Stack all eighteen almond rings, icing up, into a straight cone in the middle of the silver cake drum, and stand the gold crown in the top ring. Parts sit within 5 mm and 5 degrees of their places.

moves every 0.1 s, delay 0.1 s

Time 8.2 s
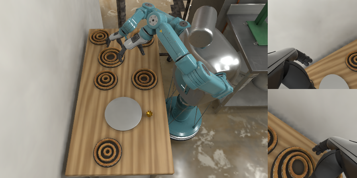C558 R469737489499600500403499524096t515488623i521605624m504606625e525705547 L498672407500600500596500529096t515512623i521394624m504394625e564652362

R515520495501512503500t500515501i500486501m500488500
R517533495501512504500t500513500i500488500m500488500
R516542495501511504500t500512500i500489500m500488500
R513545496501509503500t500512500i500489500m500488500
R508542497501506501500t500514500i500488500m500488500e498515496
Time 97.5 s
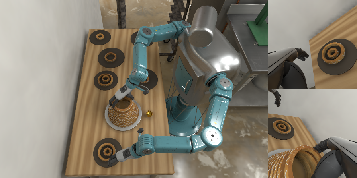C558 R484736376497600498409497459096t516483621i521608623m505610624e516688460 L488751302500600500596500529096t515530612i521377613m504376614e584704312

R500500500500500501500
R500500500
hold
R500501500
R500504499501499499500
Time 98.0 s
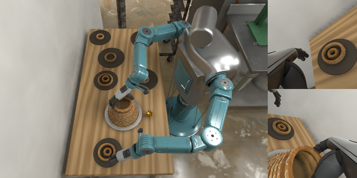C558 R484736376496600498409496459096t516483621i521608623m505610624e516688460 L488751302500600500596500529096t515530612i521377613m504376614e584704312

R500506498502499499500e500510496
R499507498502500499500e500512496
R500507499
R500504500
R501502500
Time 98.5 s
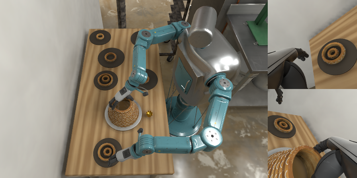C558 R484739375498600501409498458096t516483621i521608623m505610624e516692458 L488751302500600500596500529096t515530612i521377613m504376614e584704312

R500501500
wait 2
Rt499504501i500495502m500496501
Rt499500500i500499500m500500501
R500499500t500499499i500501499m500501499
R500497500t500498499i500502499m500501499
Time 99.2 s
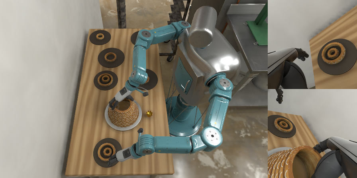C558 R484739375498600501409498458096t515483621i521610623m505610624e516692458 L488751302500600500596500529096t515530612i521377613m504376614e584704312

R500489500t500498499i500503498m500503498
R499481501t500498499i500507497m500504498
R497476506t500495496i500513492m500507495
R493477513t499496497i500512493
R486482527t497498498i500507495
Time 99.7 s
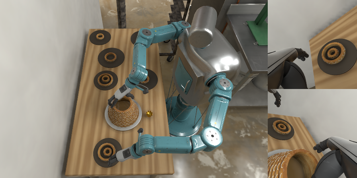C558 R483732376498600501409498458096t515478618i521614621m505615621e517689459 L488751302500600500596500529096t515530612i521377613m504376614e584704312

R479488540t500499499i500504497
R475496549i500503497e483496548
R473503551500500499500i500503497
R473509551i500503497
R474514551i500504497
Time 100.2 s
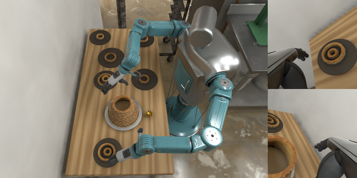C558 R473727396498600500409498458096t515475616i521617619m505618618e509687479 L488751302500600500596500529096t515530612i521377613m504376614e584704312

R474517550
R475520548e497511543
R476524546
R477529545
R478535542
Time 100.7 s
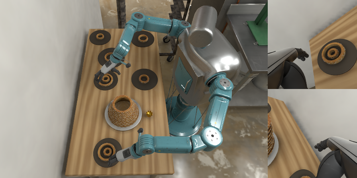C558 R460737422498600500409498458096t515475616i521617619m505618618e506693502 L488751302500600500596500529096t515530612i521377613m504376614e584704312

R480539537499500500500
R484543530
R489545522e503519515
R493538513
R497527505
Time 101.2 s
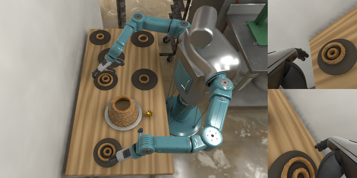C558 R451757439498600499409498458096t515475616i521617619m505618618e508705515 L488751302500600500596500529096t515530612i521377613m504376614e584704312

R500514501
R500505500
hold
hold
hold
R500506500t500505503i501495502m500495503
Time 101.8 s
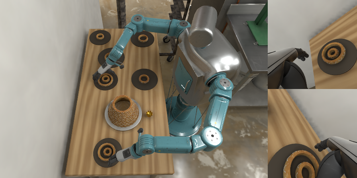C558 R450765441498600499409498458096t515475616i521617619m505618618e508708516 L488751302500600500596500529096t515530612i521377613m504376614e584704312

R500512500500501499500
R500514501t500505503i500496501m500495503
R500511501t500501501i500500499m500501500
R500507500t500503501i500500499m500500499
R500503500t500501500i500504497m500499500
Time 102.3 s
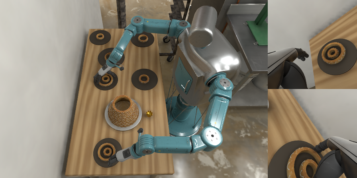C558 R450770441499600499409499459096t515480619i521608623m505614621e508710515 L488751302500600500596500529096t515530612i521377613m504376614e584704312

Ri500505497m500498501
Ri501507496
Ri500504497
Rt500504503i500493503m500496503
hold
Rt500505503m500496503
Rt500501500i500502499m500495502
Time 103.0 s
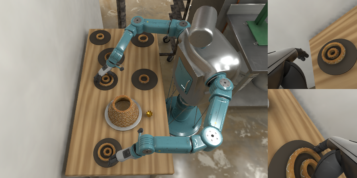C558 R450770441499600499409499459096t515483621i521603625m505610623e508711515 L488751302500600500596500529096t515530612i521377613m504376614e584704312

Rm500495501
Rm500495501
Rm500495500
Rm500494500
hold
Rt500503501i500501500m500499500
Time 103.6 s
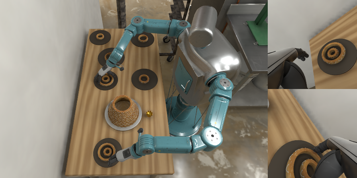C558 R450770441499600499409499459096t515482620i521603625m505602625e508711515 L488751302500600500596500529096t515530612i521377613m504376614e584704312

Rt500508503i500498501m500498501
Rt500513504i500494502m500497501
Rt500515504i500492502m500495501
Rm500494501
R500496500i500492502m500493500
R500488500
R501479496i500490503m500492501
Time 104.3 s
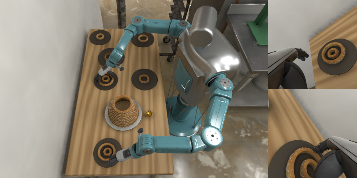C558 R450770441499600499409499459096t515486622i521603625m505603625e508710515 L488751302500600500596500529096t515530612i521377613m504376614e584704312

R505475490
R510471481e497483489
R515468472
R518466465
R520467462
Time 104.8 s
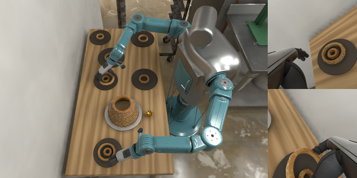C558 R454756434499600499409499459096t516486622i521602625m505603625e507704511 L488751302500600500596500529096t515530612i521377613m504376614e584704312

R520466462
R520466462e499480467
R520467462e501480466
R521469461e503481464
R522473459t499511502e506482463
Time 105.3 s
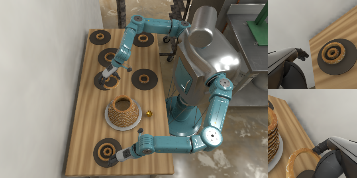C558 R464739414499600500409499459096t516486622i521602625m505603625e506695496 L488751302501600500596499529096t515530612i521377613m504376614e584704312

R523477457
R524484455
R524491453
R524497454
R523502457
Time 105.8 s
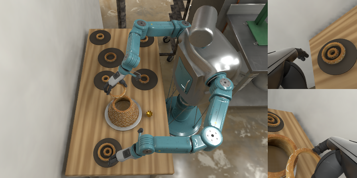C558 R476729391499600500409499459096t516486622i521602625m505603625e510688474 L488751302501600500596499529096t515530612i521377613m504376614e584704312

R519507465
R512510477
R506509489
R501505497 L500500501
Rt498510502
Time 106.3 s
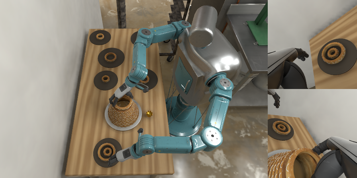C558 R484732376499600500409499459096t516486622i521602625m505603625e516690459 L488751302500600500596500529096t515530612i521377613m504376614e584704312

R500500500
hold
R500500500
R499503498500499500500
R497506497e501501498
R498507498e500502499
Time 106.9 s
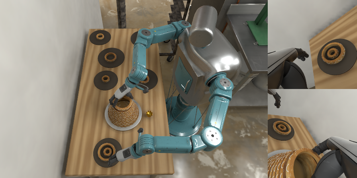C558 R484733375499600499409499459096t515486622i521602625m505603625e516691459 L488751302500600500596500529096t515530612i521377613m504376614e584704312

R499506499e500501500
hold
hold
hold
hold
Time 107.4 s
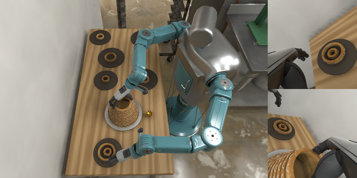C558 R483735375499600499409499458096t515486622i521602625m505603625e516691458 L488751302500600500596500529096t515530612i521377613m504376614e584704312

hold
Rt499505501i500495501m500496500 L495494502500499500500t500495503i500507505m500505504
R500499500t499500500i500501500m500500501 L489489505500497501500t500490506i500513508m500511508
Rt500499500m500501500 L476490512499493501500t500489507i500514509m500512509
R500497500t500499500i500502499m500502500 L465497518499490501500t500492505i500506504m500511507e466494520
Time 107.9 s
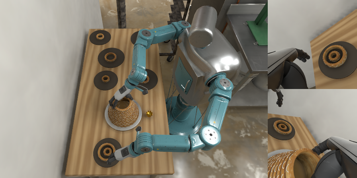C558 R483735375499600499409499458096t515484621i521603625m505604626e517691458 L485749303500600500595500532096t515524616i521385619m504383619e582703313

R500490501t501500500i500503499m500503499 L457508521500488501500t500495503i500505503m500506503e456498529
R499481502t500499499i500504498m500503499 L456517521500487501500m500504502
R498476509t500495497i500511494m500508496 L462527519499489501500t500498501i500502500m500501500
R496478519t500492496i500513493m500510495 L470533515499492501500t500502498i500504502m500503501
R492481534t500495497i500510494 L482531509499495501500t499500500i500500501m500501500
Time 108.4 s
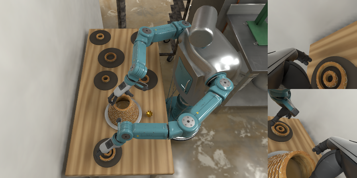C558 R483727377499600499409499458096t515480619i521607624m505610623e517688459 L465756313499600500587501550096t515517621i521392623m504391624e561704328

R489486547 L492523504t500498501
R487492554e483495554 L498512501t500492503i500503500m500501500
R487496556e487496555 Lt500487504i500506502m500504501
R487500556t500502500 L500501500t500500501i500497499m500499500
R487503556
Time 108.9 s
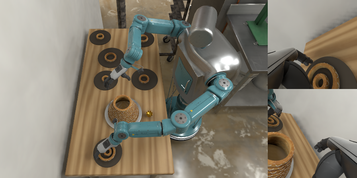C558 R477722402498600499409498458096t515476617i521615619m505616620e509685483 L461764315498600499585502553096t515509623i521399626m504394625e556710334

R487506556
R486507556
R487508556e505508550
R487510555e509509551
R487511555e512509548
